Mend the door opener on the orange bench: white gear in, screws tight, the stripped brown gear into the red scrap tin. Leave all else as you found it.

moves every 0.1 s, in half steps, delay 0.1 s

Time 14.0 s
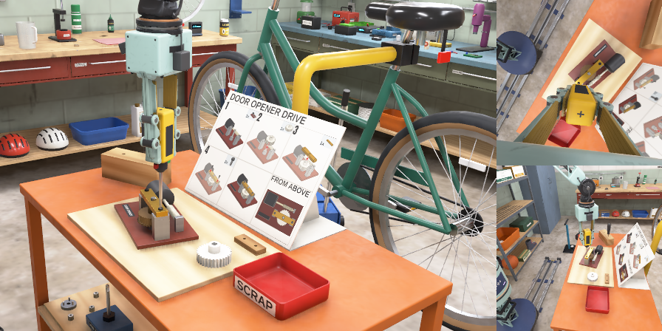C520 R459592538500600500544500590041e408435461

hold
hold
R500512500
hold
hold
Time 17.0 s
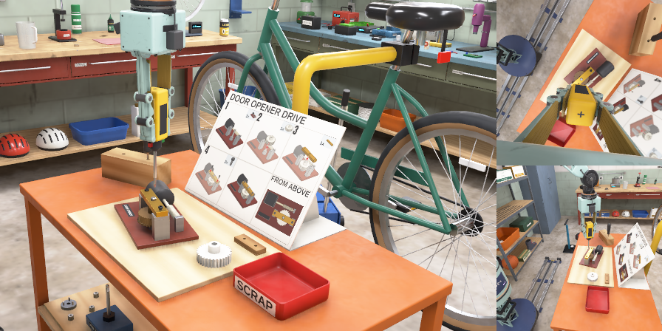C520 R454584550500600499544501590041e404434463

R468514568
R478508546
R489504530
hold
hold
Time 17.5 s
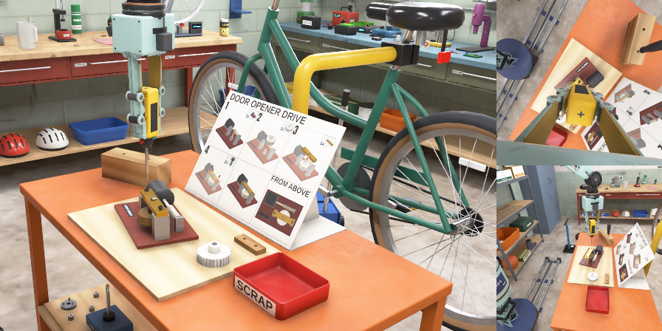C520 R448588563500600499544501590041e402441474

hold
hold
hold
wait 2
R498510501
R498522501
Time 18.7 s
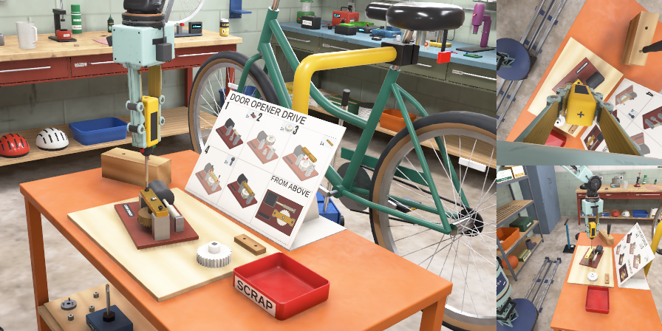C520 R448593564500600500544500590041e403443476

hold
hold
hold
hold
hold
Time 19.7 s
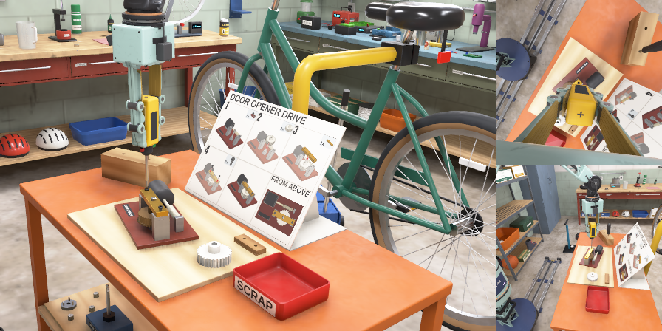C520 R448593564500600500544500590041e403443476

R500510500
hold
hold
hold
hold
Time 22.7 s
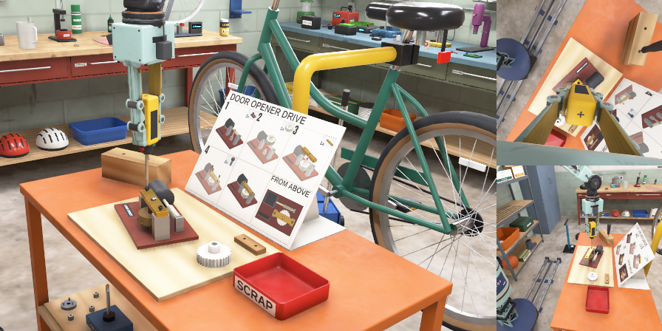C520 R448592564500600500544500590041e403442476

hold
hold
hold
hold
hold
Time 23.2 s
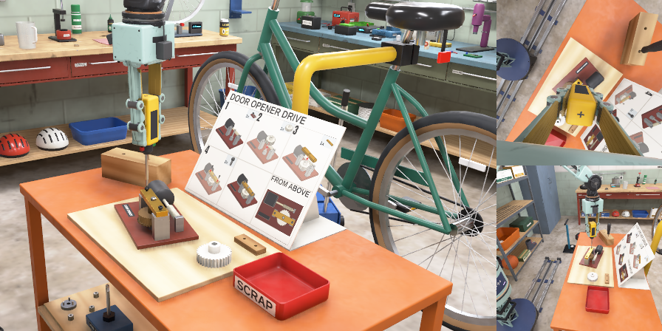C520 R448592564500600500544500590041e403442476

hold
hold
hold
hold
hold
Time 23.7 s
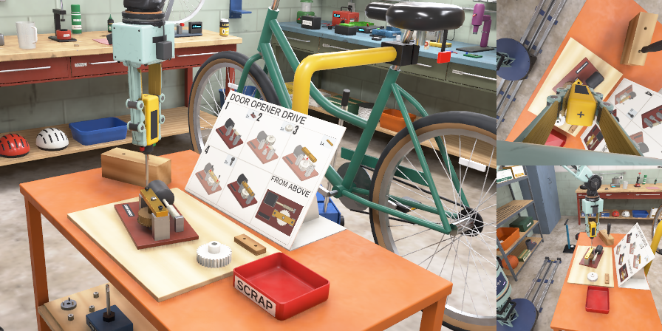C520 R448592564500600500544500590041e403442476

hold
hold
hold
hold
hold
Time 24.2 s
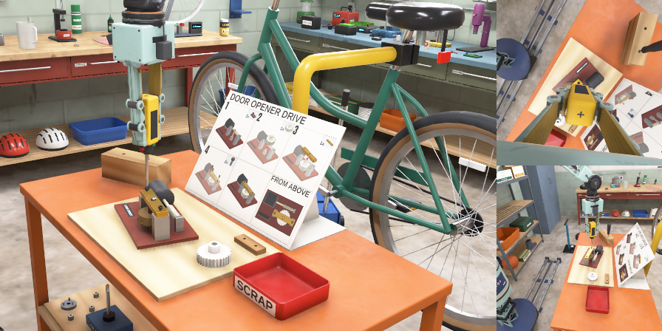C520 R448592564500600500544500590041e403442476

hold
hold
hold
hold
hold
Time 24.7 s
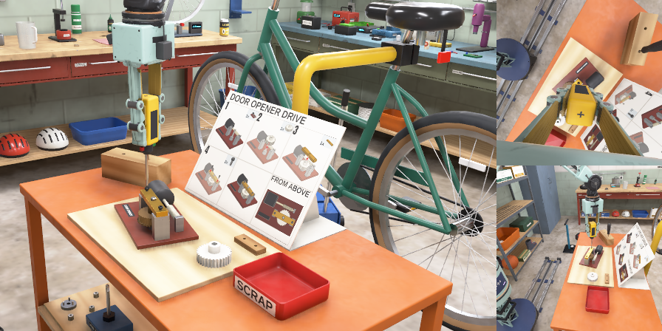C520 R448592564500600500544500590041e403442476

hold
hold
hold
hold
hold
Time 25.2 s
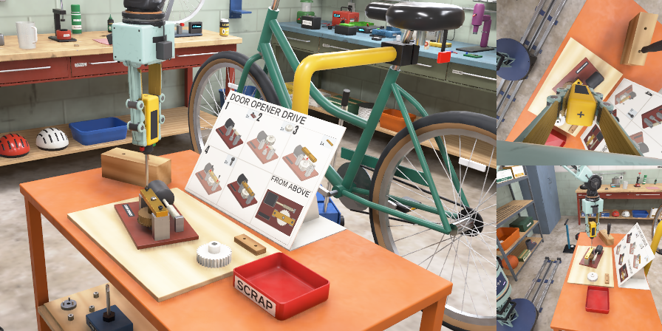C520 R448592564500600500544500590041e403442476

hold
hold
hold
hold
R499510498
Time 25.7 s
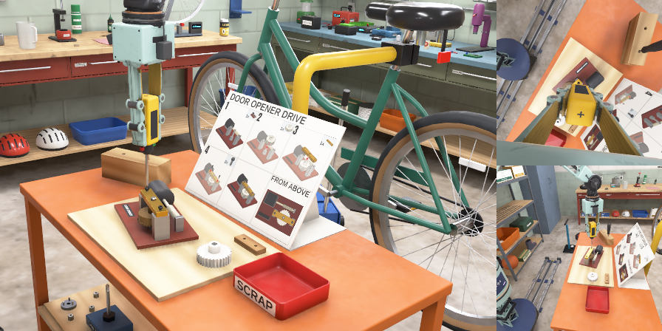C520 R448592564500600500544500590041e403442476

R499496498
R498480501
R497456505
R496440514
R487456534
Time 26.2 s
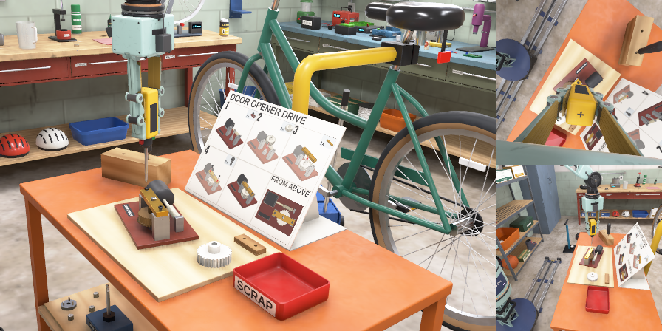C520 R447586564500600500544500590041e402441474

R477482560
R467502586
R462504601
R460504608
R460506608
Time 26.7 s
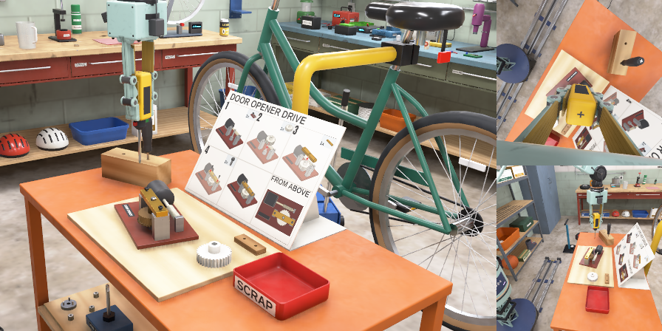C520 R440583583500600498544502590041e399447484

R460504608
R458504607
R458504607
R460504608
R460504608
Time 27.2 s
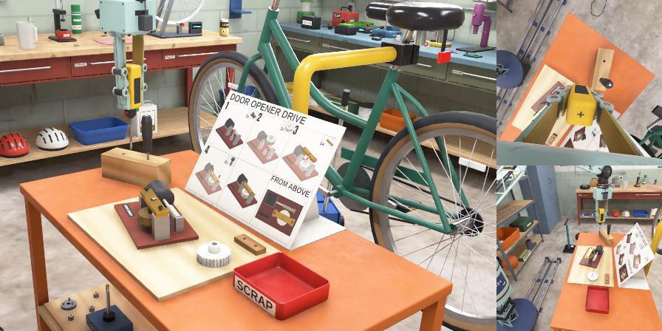C520 R429584611500600498544502590041e395465502

R460506605
R462506601
R465508593
R474524573
R482542551
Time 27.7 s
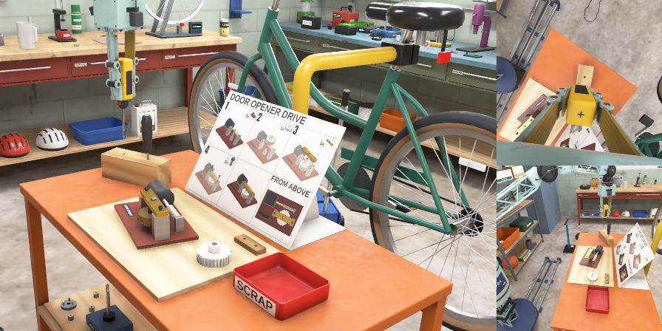C520 R420585636500600499544501590041e391491521

R493542526
R500528510
R503512500
hold
hold
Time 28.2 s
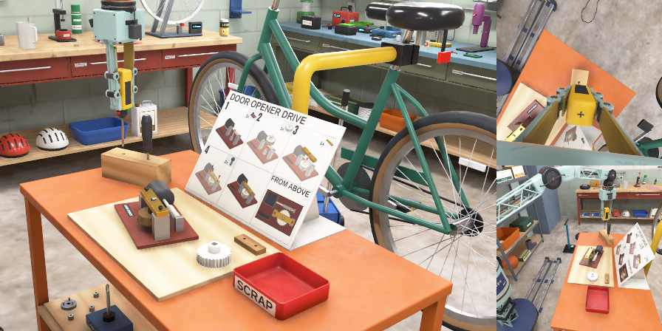C520 R418593641500600500544500590041e390501527

hold
hold
R500512500
R500526500
R501536502
R500536500
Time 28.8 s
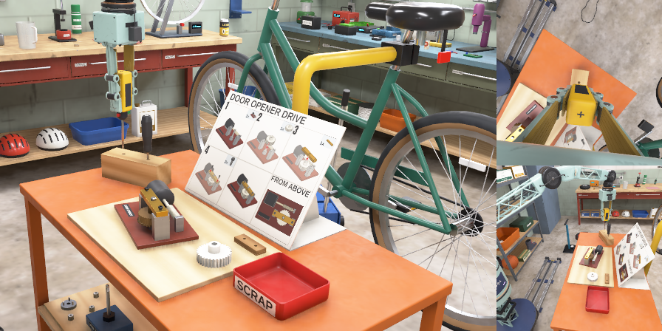C520 R418596641500600500544500590041e391501527

R500544500
R500554500
R500558500
R500552500
R500536500
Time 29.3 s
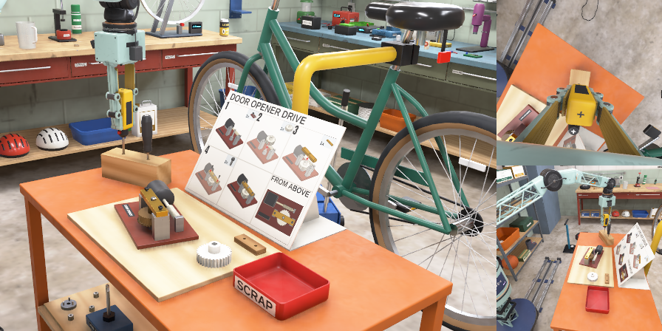C520 R418609641500600500544500590041e391505528

R500522500
R500508500
hold
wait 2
R500500500500498500534
hold
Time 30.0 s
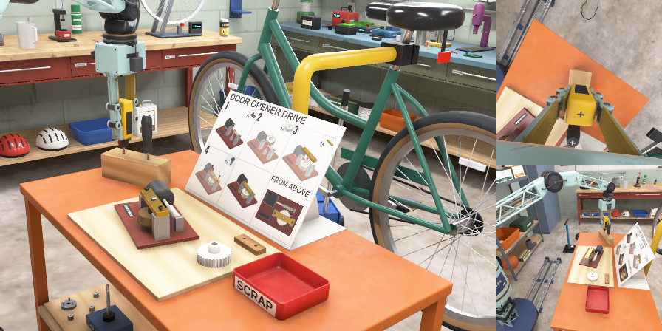C520 R418615641500600500544500590041e391506529

R500500500500500500500
hold
hold
hold
hold
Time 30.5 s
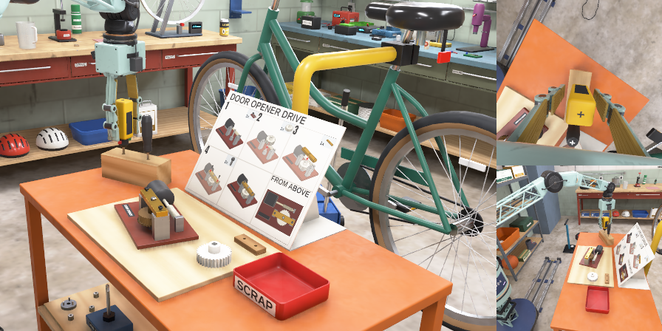C520 R418615641500600500544500590076e391506529

hold
R500484500500502500500
R500464500500506500500
R499430498500510500500
R499408498500514500500
R499394496500516500500
R502394490500516500500
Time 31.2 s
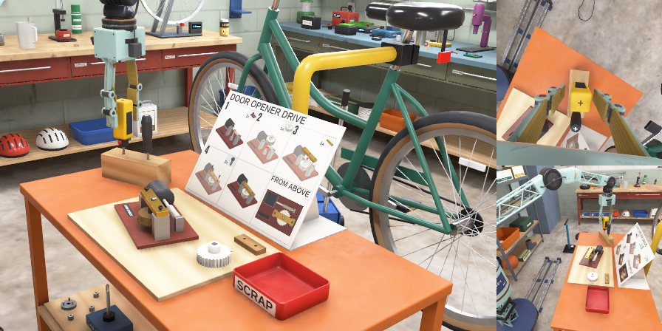C520 R418602641500600500550500587076e391502527

R513416466498516501500
R523442437498518501500
R534472412498518501500
R537494403498516501500
R540508397497516500500
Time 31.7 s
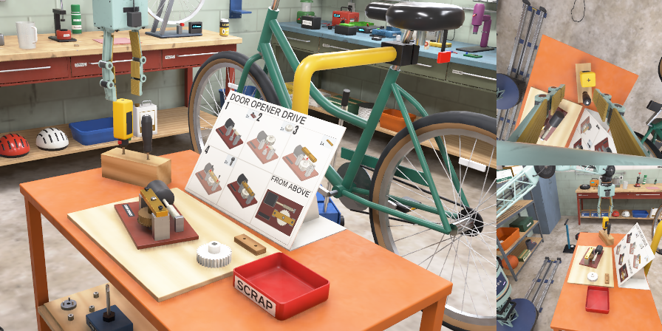C520 R422584630500600501563499578076e392482516

R542514393497518500500
R540518392497518500500
R541526396496516501470
R540536397496516501500
R540542400496516501500
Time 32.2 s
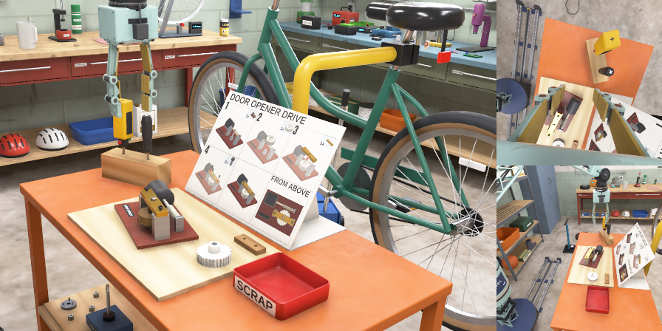C520 R433588603500600502574499568076e396460498

R538546401497516500500
R538550404497516500500
R537552403497518500500
R539552403497518500500
R538550404497516500500
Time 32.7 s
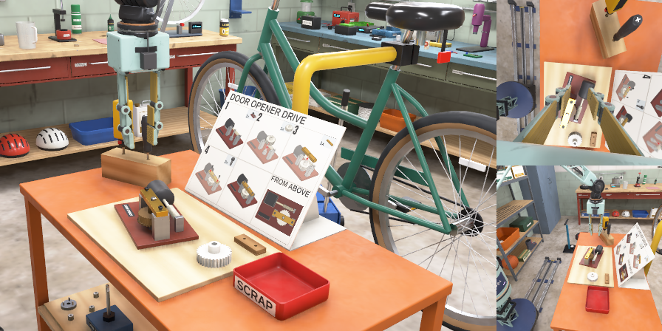C520 R442601577500600502583499556046e402451486

R536550406496516501500
R534544415497514500500
R528538427497512500500
R519526448496508498500
R512518467496506498500
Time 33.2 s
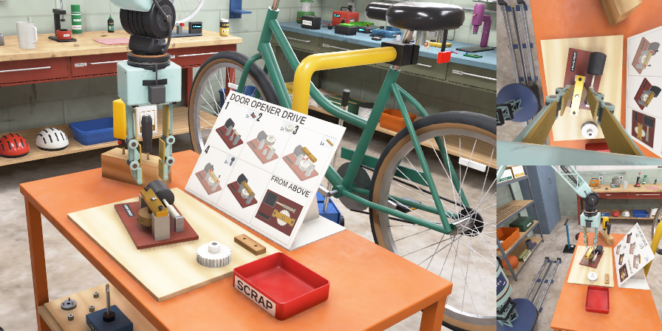C520 R451613555499600502590500544046e410447479

R506508485
hold
hold
hold
hold
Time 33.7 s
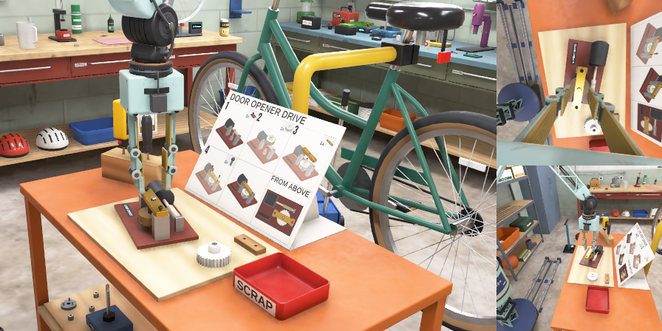C520 R453615550500600500591500542046e411447478

hold
hold
R500510500
R500522500
R500536500
R500540500
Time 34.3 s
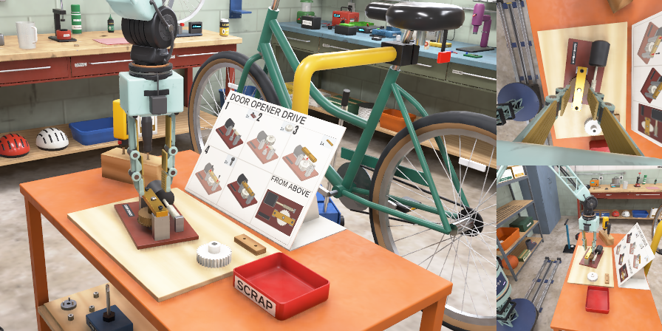C520 R453618550500600500591500542046e412449479

R500534500
R500522500
R500508500
R500502500
hold
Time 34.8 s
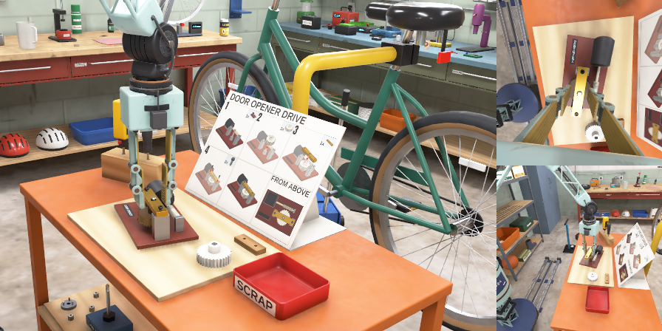C520 R453625550500600500591500542046e413452482

R500500500500498500460
R500498500500498500460
R500500500500500500460
R500500500500500500461
hold
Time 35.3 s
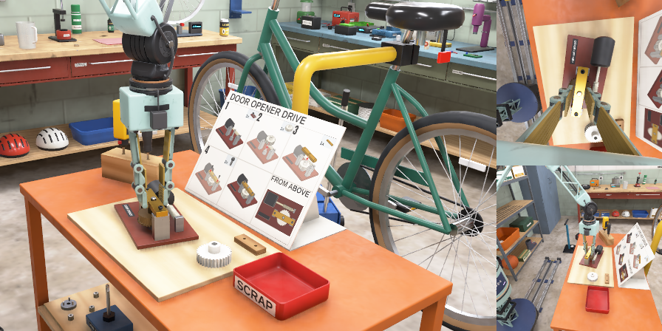C520 R453625550500600500591500542026e413452482

hold
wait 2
R500496500
R500492500
R500488500
R500486500
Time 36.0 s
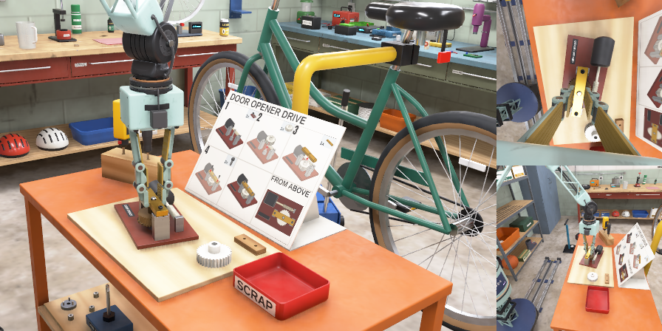C520 R453624550500600500591500543026e413452482

hold
hold
R500498500
R500496500
hold
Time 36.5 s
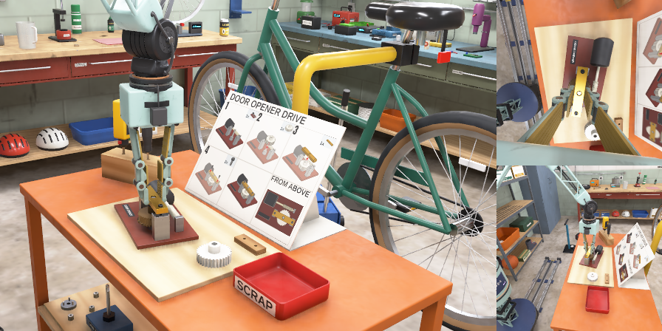C520 R453623550500600500590500543026e413451481

hold
hold
R500484500
R500466500
R499448496
R502446490
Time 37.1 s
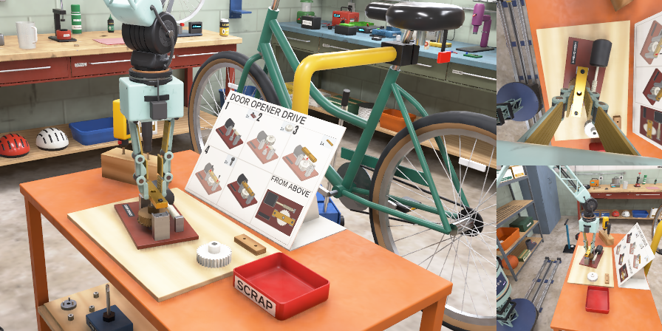C520 R453618550500600500590500543026e412449480

R509462467
R516484440
R523502414
R527504398
R528506389
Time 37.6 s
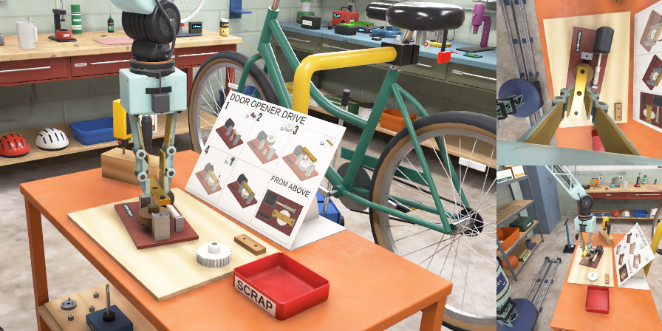C520 R456613537500600501590499543026e412442470

R528508389
R526516396
R523526411
R514552442
R507578471
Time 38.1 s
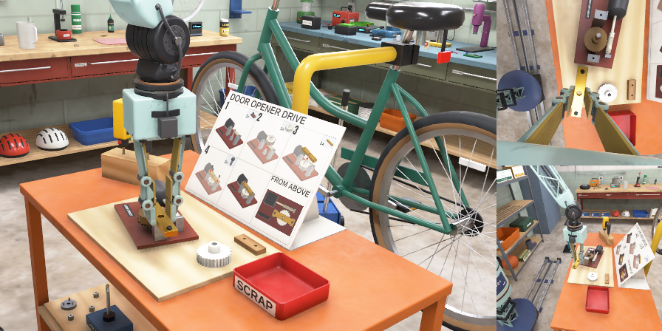C520 R463618511500600502591499543026e418437457

R502592490
R502588499
R500566500
R498544501
R499524498
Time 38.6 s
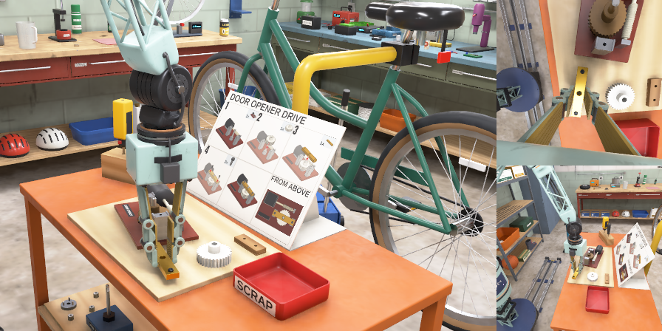C520 R464638509500600499590501543026e428448467

R501516502
R500508500
hold
hold
R500500500500500500520
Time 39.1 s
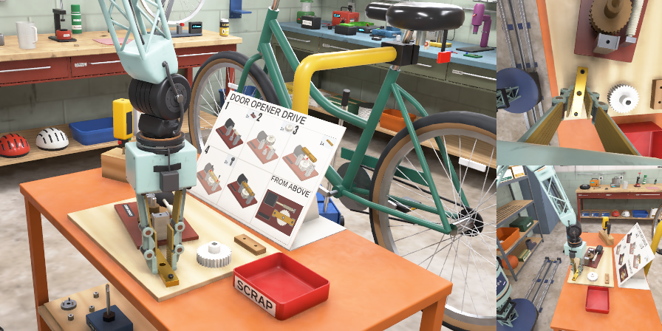C520 R464641509500600500590500543026e430451469

hold
R500500500
hold
hold
hold
hold
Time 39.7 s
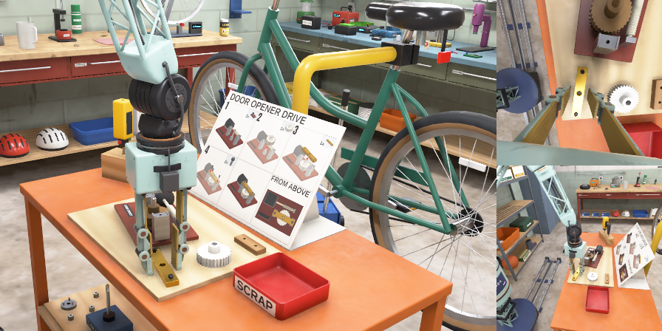C520 R464641509500600500590500543046e430451469

hold
R500486500
R500470500
R500442500
R498420501
R498406510
R495408525
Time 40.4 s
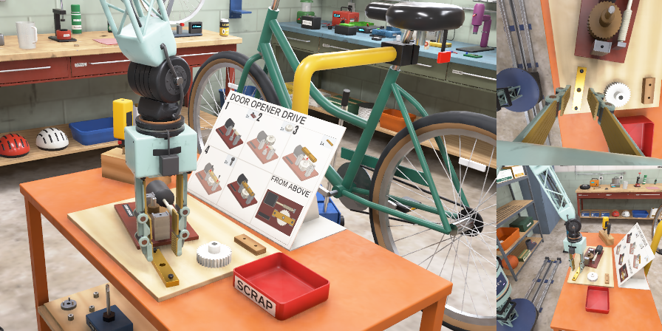C520 R463631509500600500590500543046e425444464

R489436553
R478462577
R475486596
R474498604
R474504604
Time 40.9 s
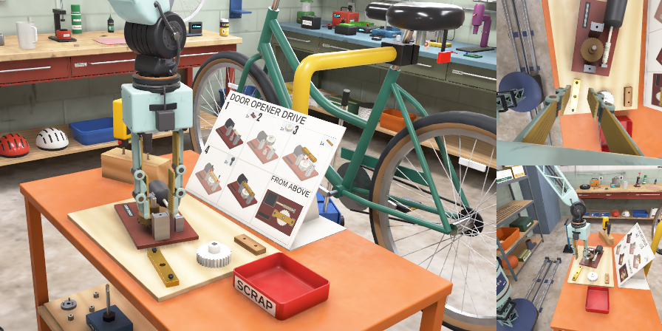C520 R460616523500600499591500542046e416439464

R475506598
R477504586
R480504571
R487504550
R490502529
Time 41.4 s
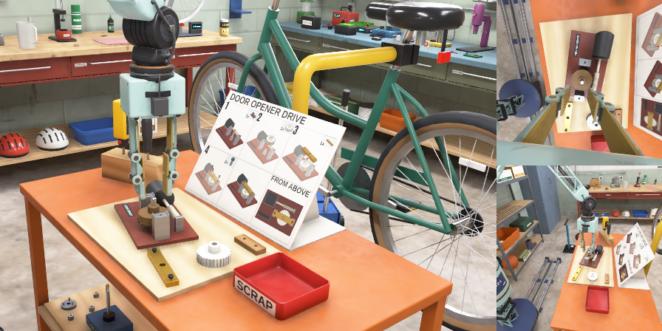C520 R454616546500600498591500542046e412447477

R497500513
hold
hold
R500500500
hold
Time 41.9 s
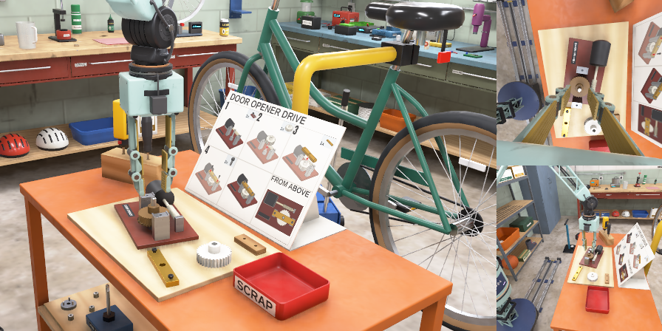C520 R453617550500600499590500543046e411448479

hold
hold
R500512500
R500526500
R501544502
R501552502
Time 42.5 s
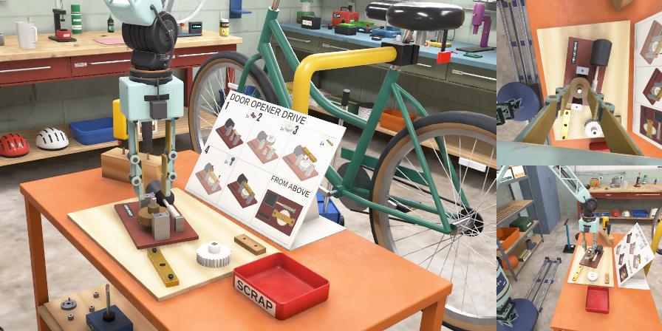C520 R453620550500600500590500543046e412449480

R500544500
R500528500
R500510500
hold
hold
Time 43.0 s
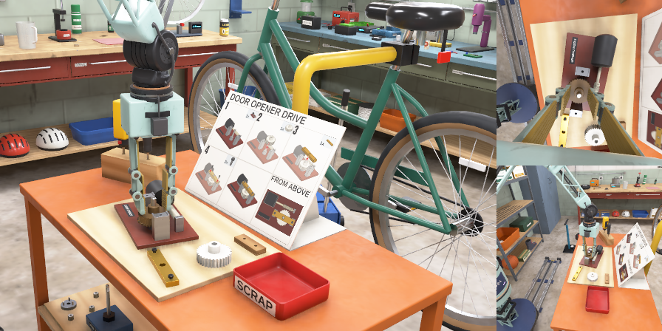C520 R453628551500600500590500543046e414454484

R499498498500500500460
R500500500500500500460
R500500500500500500460
R500500500500500500460
R500500500500500500467
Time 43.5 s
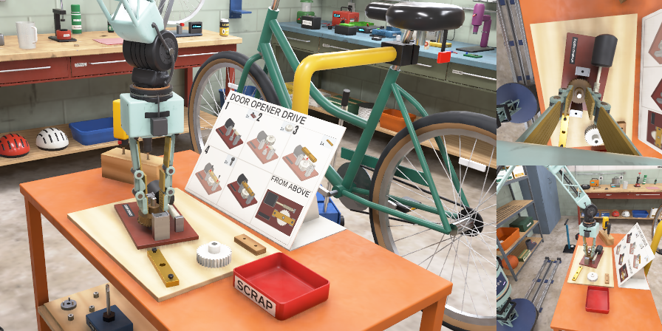C520 R453628550500600500590500543026e414454484

hold
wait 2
R500486500
R500468500
R500446500
R500436500
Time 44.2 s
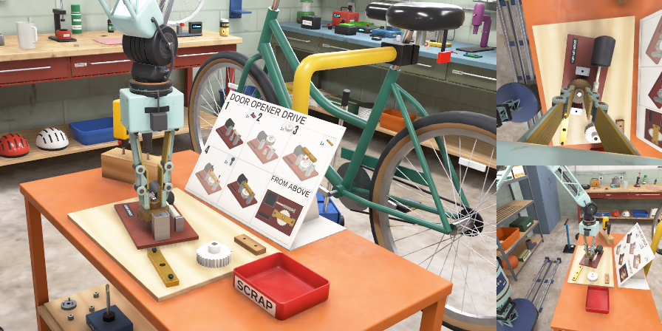C520 R453624550500600500590500543025e414453482

R500432500
R502434499
R506438495
R517446489
R535468474
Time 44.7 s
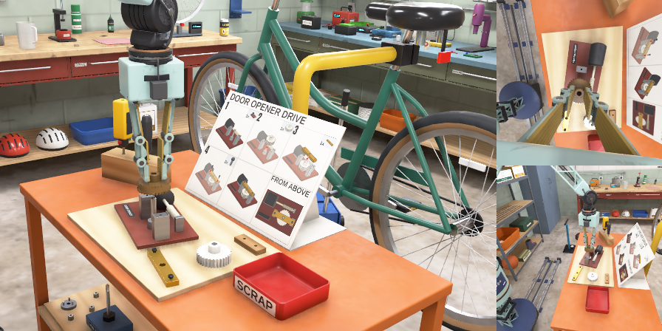C520 R454607550501600500590499543025e409444475

R555492457
R575508441
R586508432
R591508428
R591508428
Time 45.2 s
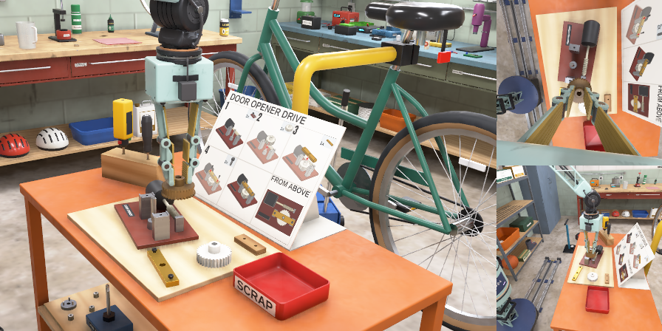C520 R471606536499600500590501543025e417442467

R591510428
R592510429
R591510431
R589510429
R591512428
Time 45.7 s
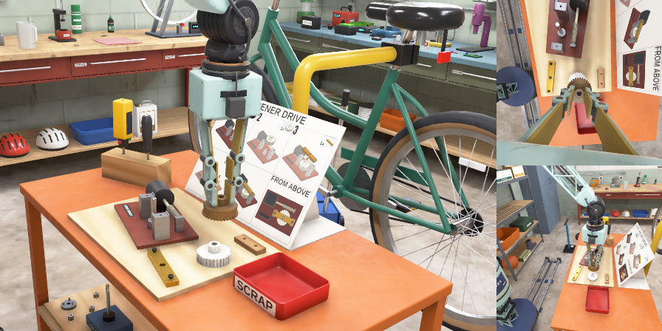C520 R494608518499600500590501543025e431444458

R589514429
R588526433
R580540437
R568552447
R552552460
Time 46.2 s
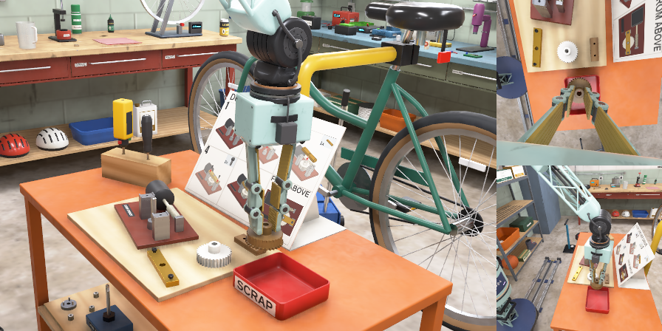C520 R516615501498600500590501543025e446449450

R534540475
R520526486
R506512495
R500504500
hold
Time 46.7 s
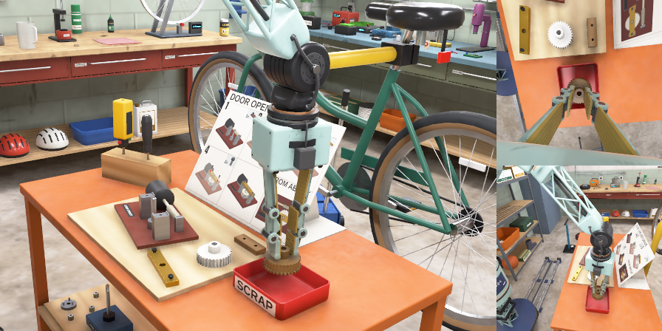C520 R523623496500600500590500543025e454455449

hold
R500510500
R500524500
R500544500
R500554500
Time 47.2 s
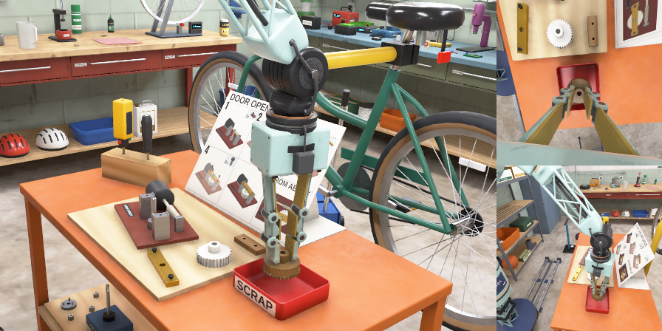C520 R523626496500600499590500543025e454456449

R500552500
R500538500
R500524500
R500516500
R500510500
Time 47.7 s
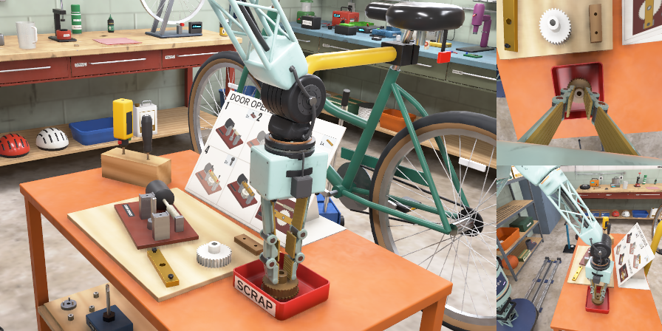C520 R523637496500600500590500543025e459462452

hold
hold
R500500500500500500520
hold
hold
hold
